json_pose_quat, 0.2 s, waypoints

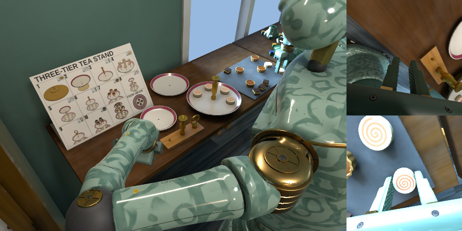R 240 -751 25, -1 0 -100, -53 -85 1, 38. L 442 142 86, 14 -39 -91, 31 -85 42, 18. Base. Camera 87 555 752, 41 -62 -67, -84 -55 0
{"right": {"position": [0.240, -0.751, 0.025], "rotation": [0.002, 0.961, -0.278, -0.002], "gripper": 0.038}, "left": {"position": [0.442, 0.142, 0.086], "rotation": [0.210, 0.962, 0.171, 0.034], "gripper": 0.018}, "base": [0.000, 0.000, 0.000]}

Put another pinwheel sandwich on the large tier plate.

{"right": {"gripper": 0.036}}
